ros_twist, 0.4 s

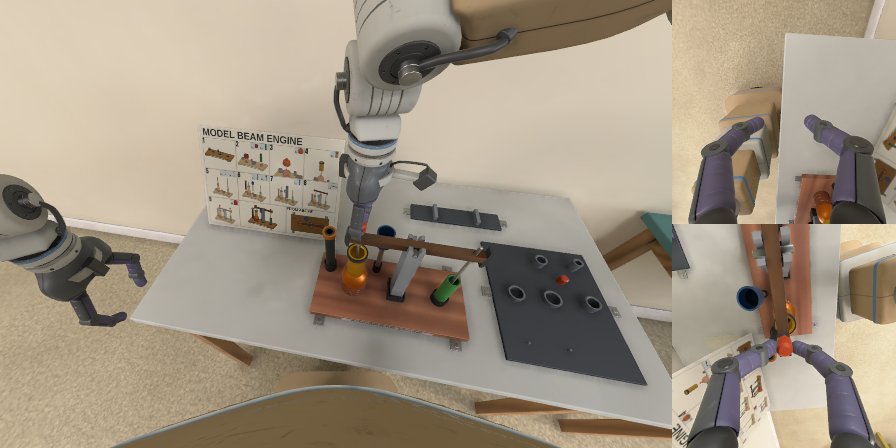R 363 -43 1046, 1 -1 -100, -94 34 -1, 13, tips 0 -14 145, 0 15 146. L 268 374 952, 0 0 -100, 100 -8 0, 47, tips 0 32 146, 0 -31 147. Base. Head 0 52. Camera 95 3 1385, 62 0 -79, 0 -100 0

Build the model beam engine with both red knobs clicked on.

right_twist: {linear: {x: 0.001, y: 0.001, z: -0.011}, angular: {x: 0.00, y: 0.00, z: 0.00}}
right_gripper: {position: 0.000}
right_thumb: {thumb_x: 0.000, thumb_y: 0.000, thumb_z: 0.000}
right_index: {index_x: 0.000, index_y: 0.000, index_z: 0.000}
left_twist: {linear: {x: 0.000, y: 0.000, z: 0.000}, angular: {x: 0.00, y: 0.00, z: 0.00}}
left_gripper: {position: 0.047}
left_thumb: {thumb_x: 0.000, thumb_y: 0.000, thumb_z: 0.000}
left_index: {index_x: 0.000, index_y: 0.000, index_z: 0.000}
cmd_vel: {linear: {x: 0.000, y: 0.000}, angular: {z: 0.000}}
head: {pan: 0.00, tilt: 0.00}
